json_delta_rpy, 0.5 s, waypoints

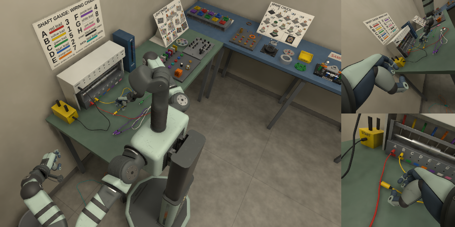R 500 -216 894, 4 51 -86, 100 -10 -1, 13, tips 14 21 90, 14 58 91, 5 36 63, -8 34 56. L 392 302 1100, 5 -41 -91, -67 67 -33, 14, tips 14 -21 90, 14 -58 92, 5 -37 62, -8 -34 56. Base. Camera -226 475 2106, 27 -56 -79, -85 -53 8

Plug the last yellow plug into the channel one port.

{"right": {"position": {"x": 11.7, "y": 24.2, "z": -30.7}, "rotation": {"roll": 0.8, "pitch": -0.2, "yaw": 1.3}, "grip": 0.16, "thumb": {"thumb_x": 0.0, "thumb_y": -0.1, "thumb_z": 0.0}, "index": {"index_x": -0.3, "index_y": -0.4, "index_z": 0.0}, "middle": {"middle_x": -0.1, "middle_y": 0.0, "middle_z": 0.1}, "ring": {"ring_x": 0.0, "ring_y": 0.1, "ring_z": 0.0}}, "left": {"position": {"x": 0.1, "y": -0.1, "z": 0.0}, "grip": 0.16, "thumb": {"thumb_x": 0.0, "thumb_y": 0.1, "thumb_z": 0.0}, "index": {"index_x": -0.1, "index_y": 0.1, "index_z": -0.5}, "middle": {"middle_x": 0.0, "middle_y": -0.2, "middle_z": 0.2}, "ring": {"ring_x": 0.0, "ring_y": 0.2, "ring_z": 0.0}}, "base": {"forward": 0.2, "left": 0.0, "turn_left": 0.0}}
